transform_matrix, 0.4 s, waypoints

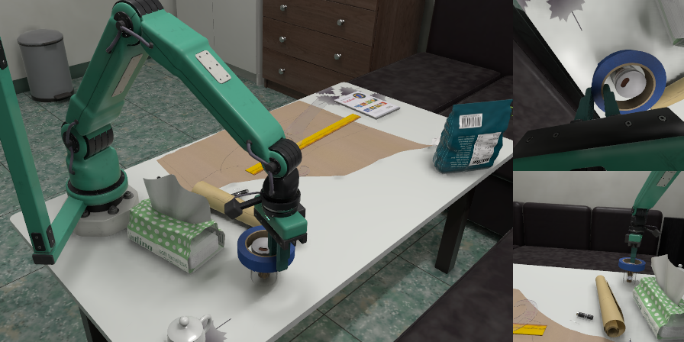R 419 -248 592, 0 0 -100, -50 87 0, 18. Camera 406 -965 1230, -3 85 -53, 100 4 0
matrix: -0.867 -0.499 0.000 0.419 -0.499 0.867 0.000 -0.248 0.000 0.000 -1.000 0.592; gripper: 0.018

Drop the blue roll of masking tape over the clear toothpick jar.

matrix: -0.867 -0.499 0.002 0.420 -0.499 0.867 0.000 -0.248 -0.001 -0.001 -1.000 0.556; gripper: 0.000
